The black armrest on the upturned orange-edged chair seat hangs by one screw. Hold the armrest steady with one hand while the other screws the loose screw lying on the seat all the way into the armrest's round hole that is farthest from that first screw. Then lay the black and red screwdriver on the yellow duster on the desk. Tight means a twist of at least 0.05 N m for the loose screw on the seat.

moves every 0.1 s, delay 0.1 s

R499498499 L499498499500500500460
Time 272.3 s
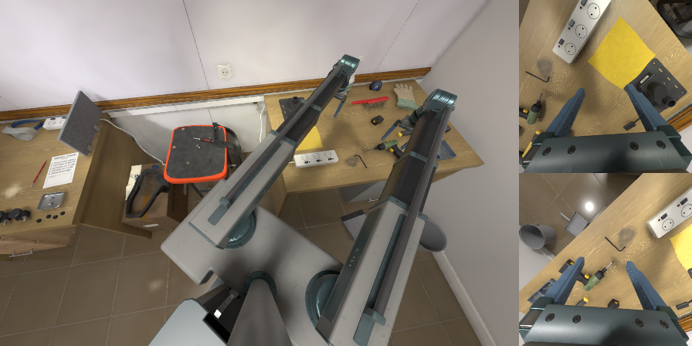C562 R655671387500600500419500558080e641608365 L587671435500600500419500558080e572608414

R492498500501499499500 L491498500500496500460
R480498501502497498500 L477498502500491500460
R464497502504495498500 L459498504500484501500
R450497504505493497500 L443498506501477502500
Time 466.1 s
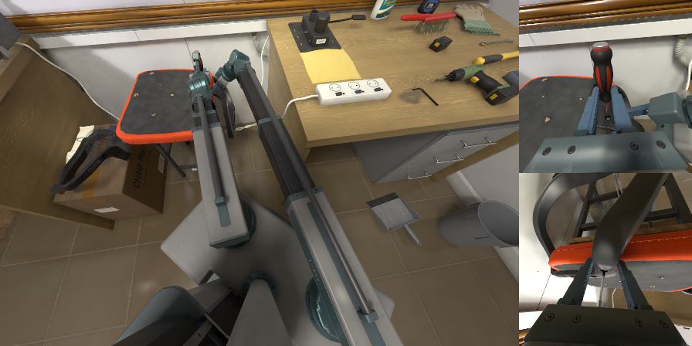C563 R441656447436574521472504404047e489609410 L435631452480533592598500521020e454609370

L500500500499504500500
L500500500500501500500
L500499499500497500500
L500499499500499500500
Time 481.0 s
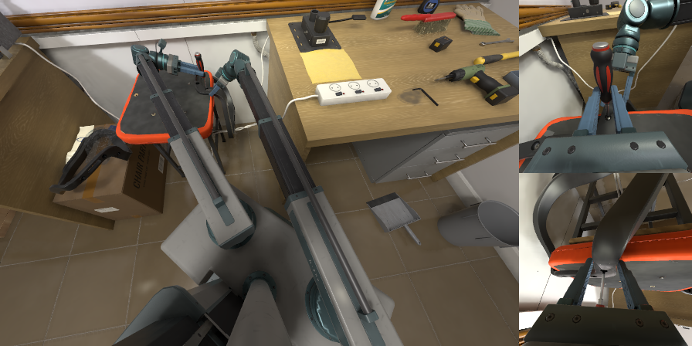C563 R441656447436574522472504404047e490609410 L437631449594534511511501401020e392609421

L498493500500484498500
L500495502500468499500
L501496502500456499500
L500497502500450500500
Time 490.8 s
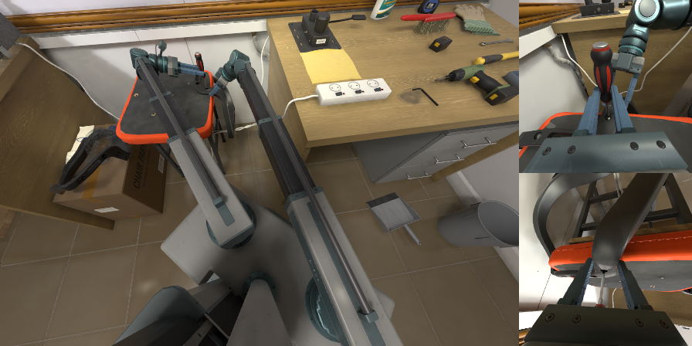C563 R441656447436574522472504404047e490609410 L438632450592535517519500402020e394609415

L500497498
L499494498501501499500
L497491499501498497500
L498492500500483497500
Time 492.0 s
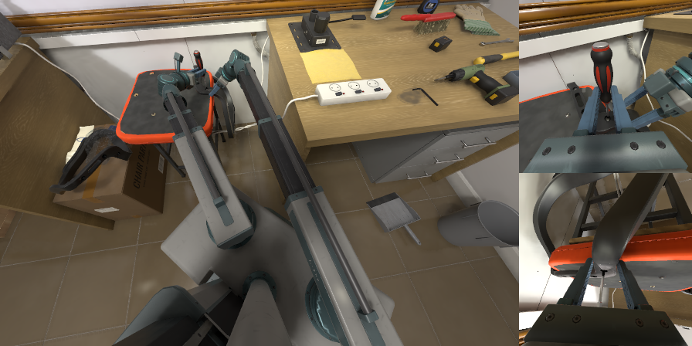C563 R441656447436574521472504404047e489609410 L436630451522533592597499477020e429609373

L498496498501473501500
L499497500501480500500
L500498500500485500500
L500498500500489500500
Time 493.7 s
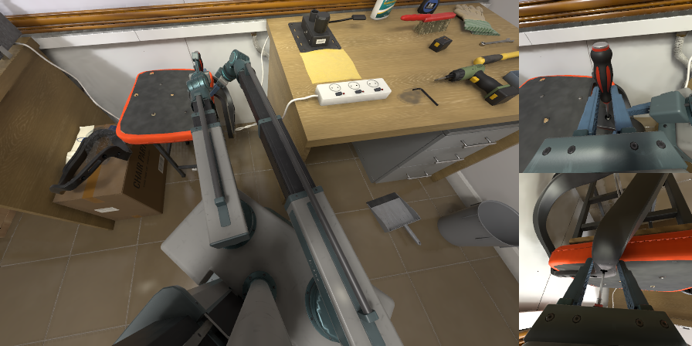C563 R441656447436574521472504404047e489609410 L435631452481535592598500520020e453609370

hold
hold
hold
L501499500500504500500
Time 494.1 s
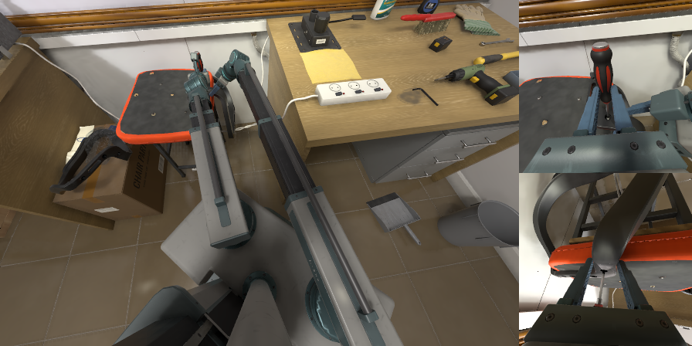C563 R441656447436574521472504404047e489609410 L435632452485535593599500516020e451609370

L501500500499509500500
L501500499499515500500
L502500499499520500500
L503500499500525500500
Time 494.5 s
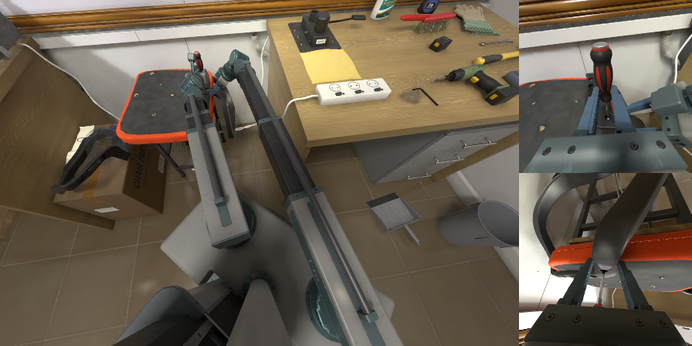C563 R441656447437574521472504404047e489609410 L435632452497535594600499504020e446609370

L504500499500530501500
L504499499500532501500
L503499498500533500500
L503499498500534500500
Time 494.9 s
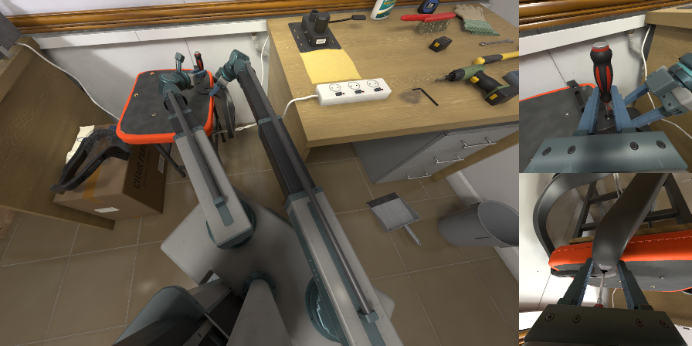C563 R441656447437574521472504404047e489609410 L436632452534535587593500463020e427609375

L503499498500534501500
L503498497501533501500
L502498496501533500500
L502498496500533500500
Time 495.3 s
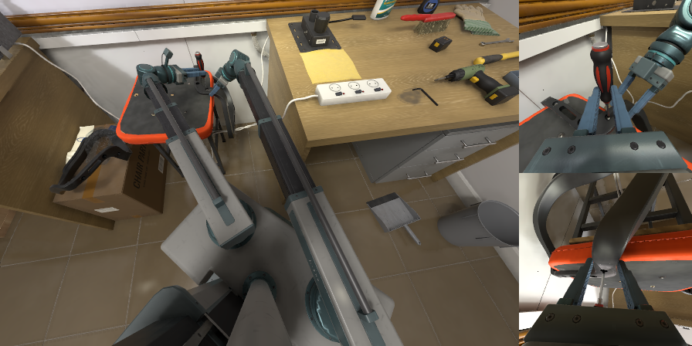C563 R441656447436574521472504404047e489609410 L437632451571535561565500424020e406609392

L501498496500533500500
L501498497500529500500
L500498497500523500500
L500498498500514500500
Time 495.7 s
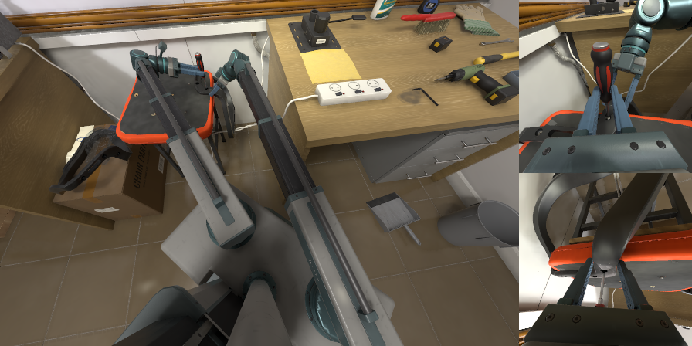C563 R441656447436574522472504404047e490609410 L438632450592535518519500402020e393609419

L500497499
L499494499501500498500
L498491499501497497500
L498492500500483497500
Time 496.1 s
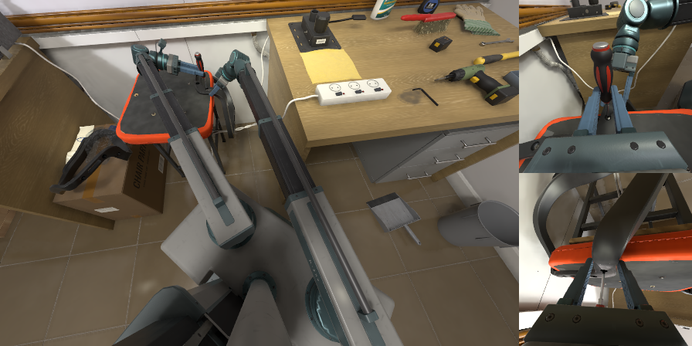C563 R441656447436574522472504404047e490609410 L438631449594534510510500401020e392609421

L499495501500467498500
L500497502500456500500
L500497503500450500500
L499497502500448500500
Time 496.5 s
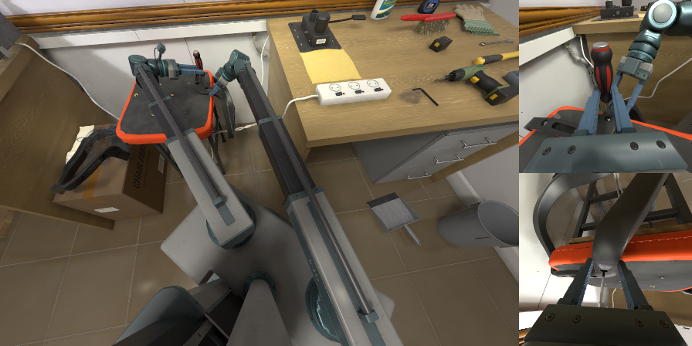C563 R441656447436574522472504404047e490609410 L437630450582532547549499413020e399609400

L497498501500449500500
L497498501500452501500
L497499500500455501500
L497497499501463500500
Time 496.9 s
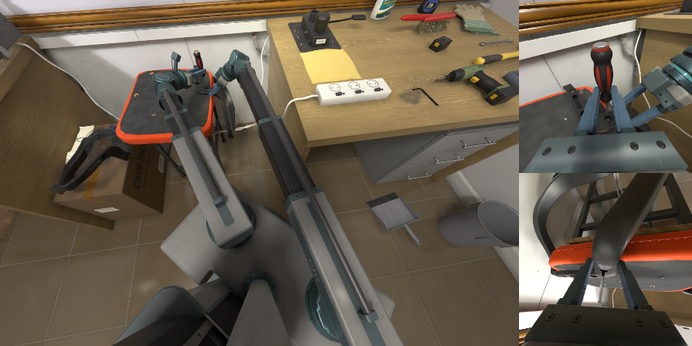C563 R441656447436574521472504404047e489609410 L436630452522533592597499477020e437609370

L498496498501473500500
L499497499501480501500
L500498500500485501500
L500499500500489500500
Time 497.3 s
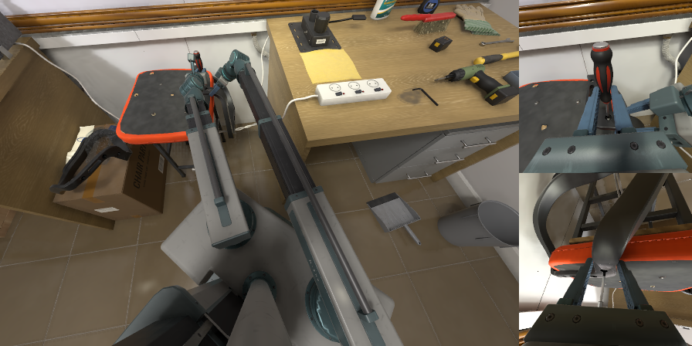C563 R441656447436574522472504404047e489609410 L435630451486533594599500515020e452609369

L500499500
hold
hold
L500499500500500500500
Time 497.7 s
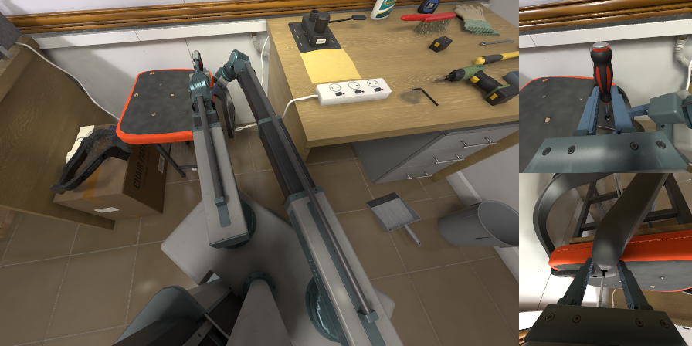C563 R441656447436574522472504404047e489609410 L435630452480533592598500521020e454609369

L500500500
L501500500499500500500
L501500500499501500500
L500500500499503500500
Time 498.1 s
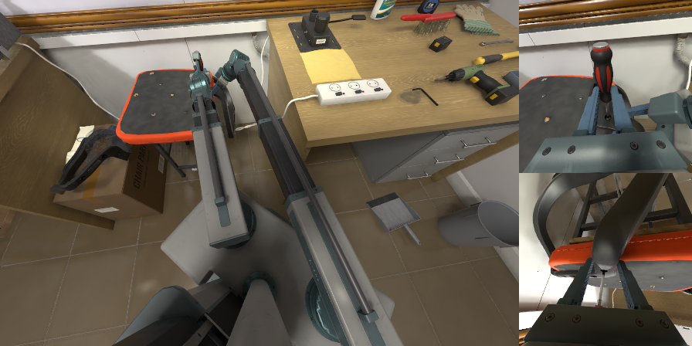C563 R441656447436574522472504404047e489609410 L435631452480534592598500521020e454609370

L500499500500504499500
L500499499500501499500
L500499499500497500500
L500499500500500500500
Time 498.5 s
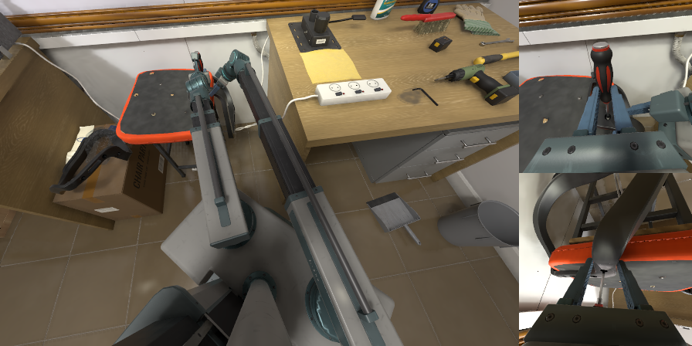C563 R441656447436574522472504404047e489609410 L435632452482535592598499519020e453609370

L501499500500504500500
L501499500500504500500
hold
hold
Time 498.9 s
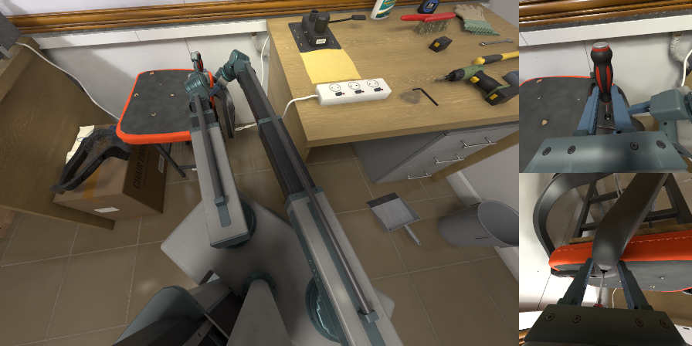C563 R441656447437574521472504404047e489609410 L435632452485535592599500516020e452609370

hold
L500499500500504500500
L501500500500509500500
L501500500499515500500
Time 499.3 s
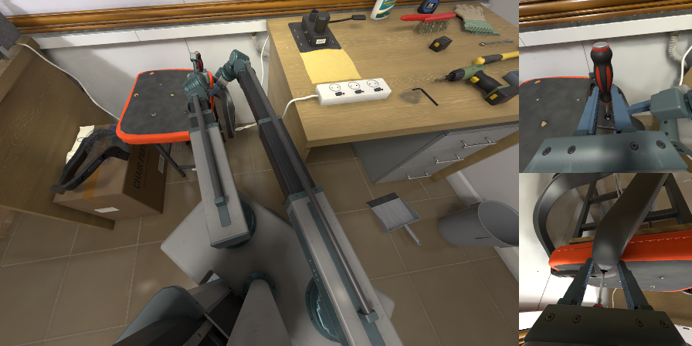C563 R441656447437574521472504404047e489609410 L435632452489535593599499512020e450609370

L502500499499519500500
L503500499499525500500
L504500499500530501500
L504499499500533501500
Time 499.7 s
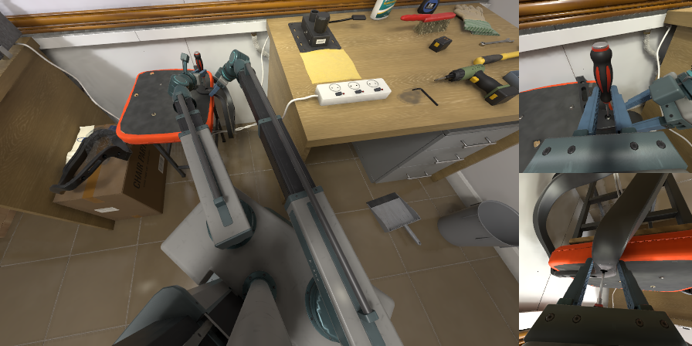C563 R441656447437574521472504404047e489609410 L436632452523535591597499475020e432609373

L503499498500534500500
L503499498500534500500
L503499497501534501500
L503499497501533501500
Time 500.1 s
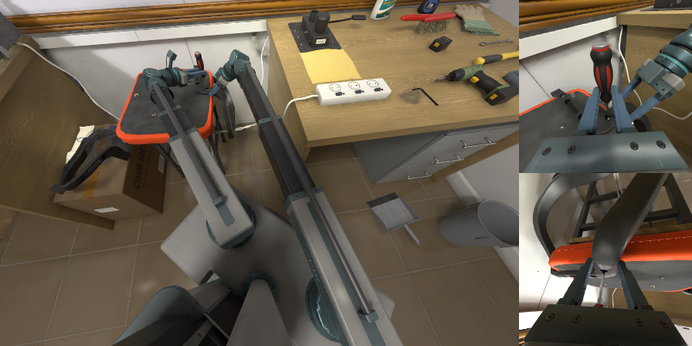C563 R441656447436574521472504404047e489609410 L437632452559535573578499437020e415609383

L502498497500533500500
L502498496500533500500
L501498496501533500500
L501498496501529500500
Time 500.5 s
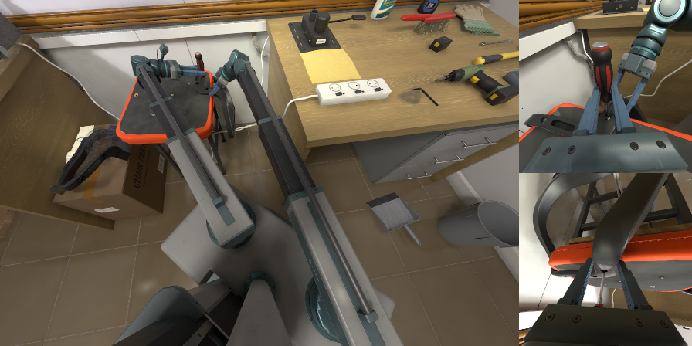C563 R441656447436574522472504404047e490609410 L438632450586535536539500408020e398609403

L500498497500524500500
L500498497500514500500
L500497498
L499494498501500498500
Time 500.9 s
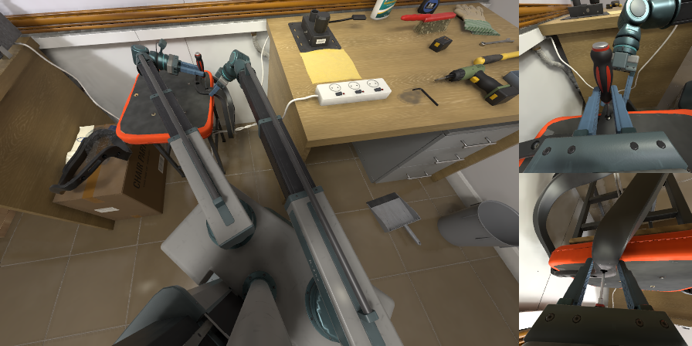C563 R441656447436574522472504404047e490609410 L438632450593535510511500401020e392609421

L497491499500498497500
L498492500500484497500
L500495502500467498500
L501497502500456499500
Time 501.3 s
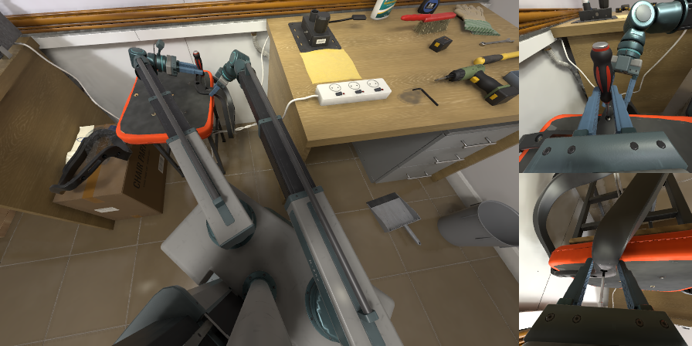C563 R441656447436574522472504404047e490609410 L437630450591532525527500404020e392609416

L499497503501450500500
L498498502501448500500
L498498501500449500500
L497498501500452500500
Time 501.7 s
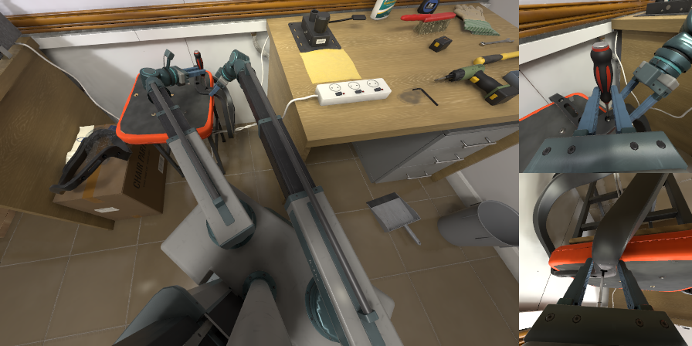C563 R441656447436574522472504404047e490609410 L437630451552532579584499445020e413609383

L496499500500455500500
L497498499500463500500
L498496499501473501500
L499497500501480501500
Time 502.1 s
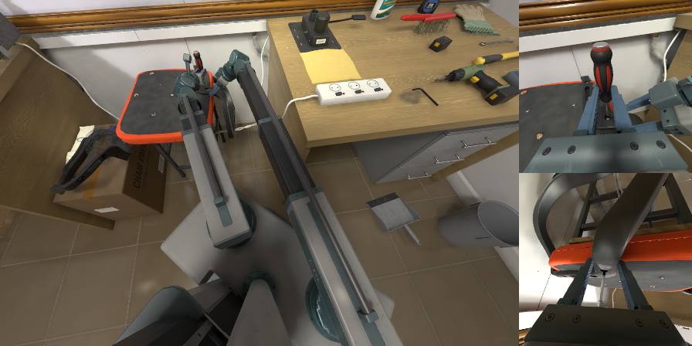C563 R441656447436574522472504404047e489609410 L435630451499533594600499501020e442609369

L500498500500484500500
L500498500500489500500
hold
hold
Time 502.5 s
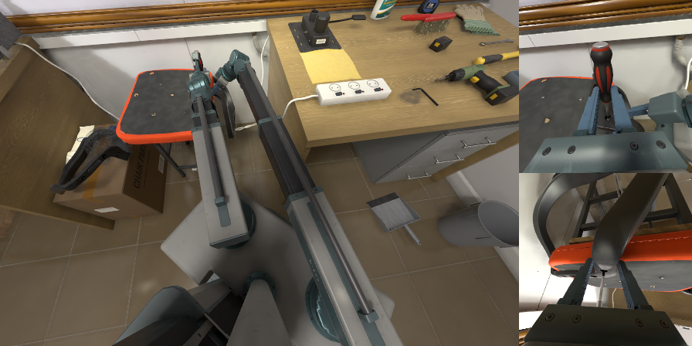C563 R441656447436574522472504404047e489609410 L435630452480533592598500521020e454609369

hold
L500499500
L500500500499500500500
L500501500
hold
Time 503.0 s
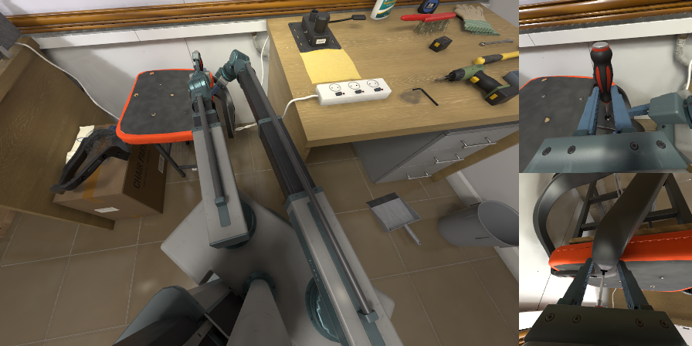C563 R441656447436574522472504404047e489609410 L435631452480534592598500521020e454609370

L501500500499503500500
L501500500500504500500
L500499500500501499500
L500499499500497499500
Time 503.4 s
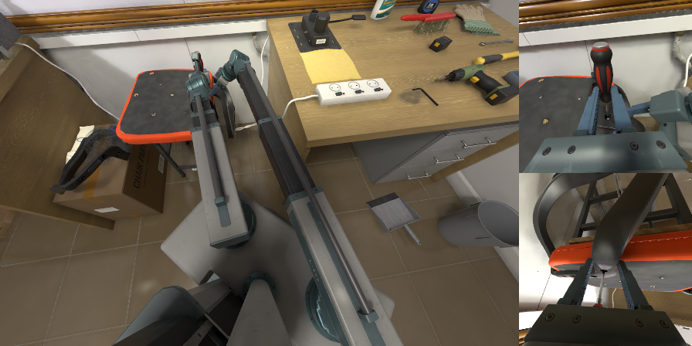C563 R441656447436574522472504404047e489609410 L435632452483535592598500518020e453609370

L500499499500500500500
L501499500500504500500
L501499500500504500500
hold
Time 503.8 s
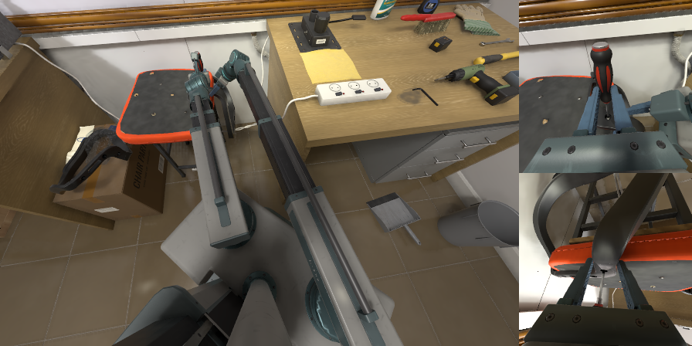C563 R441656447437574521472504404047e489609410 L435632452485535592599500517020e452609370

hold
hold
L500499500500504499500
L501500500500509499500
L502500500499515500500
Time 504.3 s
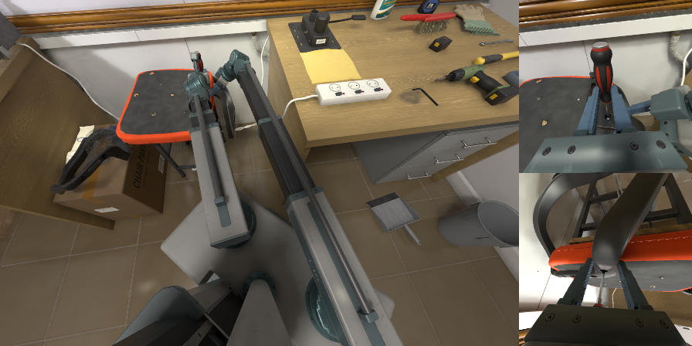C563 R441656447437574521472504404047e489609410 L435632452487535593599499514020e450609370

L502500500499519500500
L503500499500525500500
L504500499500530501500
L504499499500533501500
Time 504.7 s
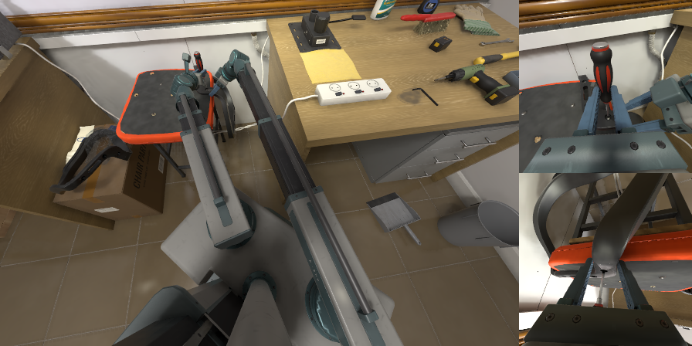C563 R441656447437574521472504404047e489609410 L436632452513535593599499487020e438609371

L503499498500534500500
L503499498500533500500
L503499497501533501500
L503499497501533501500
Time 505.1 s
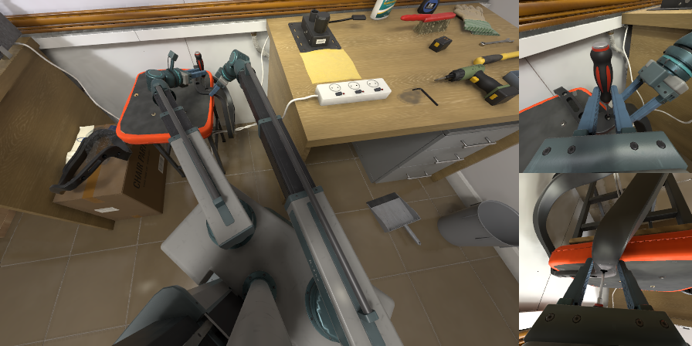C563 R441656447436574521472504404047e489609410 L437632452555535576581499442020e415609383

L502498497500533500500
L501498496500533500500
L501498496500532500500
L501498496500529500500
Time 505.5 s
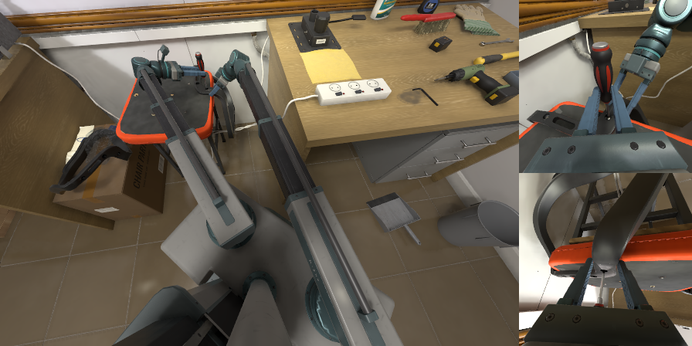C563 R441656447436574522472504404047e490609410 L438632451584535541544500410020e398609403

L500498496500524500500
L500498497501514500500
L499497498
L498494498500500498500
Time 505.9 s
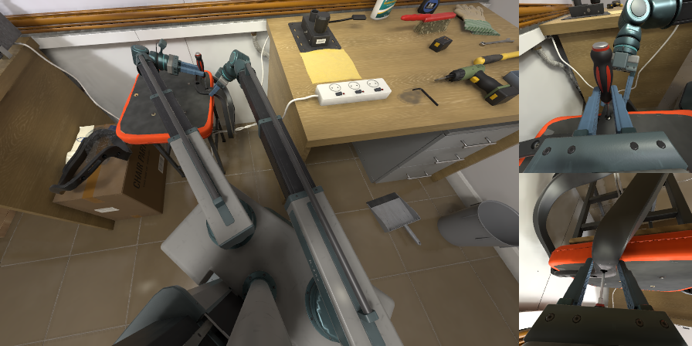C563 R441656447436574522472504404047e490609409 L438632450593535510511500401020e392609421

L497492499500497497500
L499493501500483498500
L500495502500467499500
L500496501500456499500
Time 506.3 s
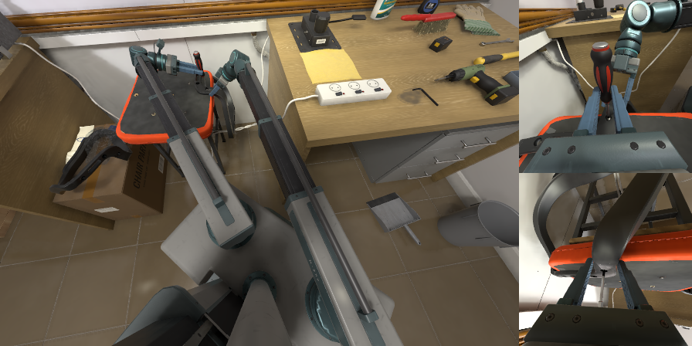C563 R441656447436574522472504404047e490609410 L437630450593532519521500402020e392609416

L499497502501450500500
L499498503500449500500
L498498502500450500500
L497498501500452500500
